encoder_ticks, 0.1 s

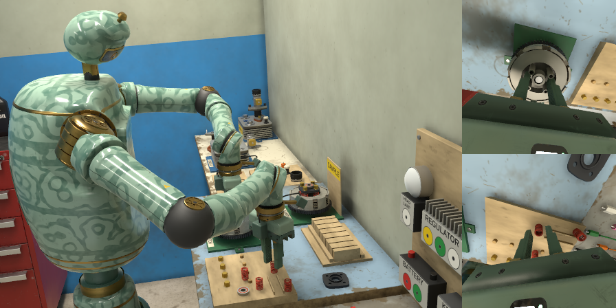R joints 65 49 -73 106 102 -106 57, 450 -244 894, 1 1 -100, 49 -87 0, 27. L joints 89 13 -101 102 109 -94 118, 390 0 920, 0 0 -100, -2 -100 0, 33. Torso joints 353. Base. Camera 242 -1300 1519, 11 94 -31, 99 -14 -7
2785,2610,1216,3248,3210,843,2701,27,3060,2192,896,3210,3284,974,3395,33,353,0,0,2048

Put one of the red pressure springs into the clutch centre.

2785,2606,1216,3245,3210,843,2701,12,3096,2209,906,3237,3326,959,3398,33,353,0,0,2048
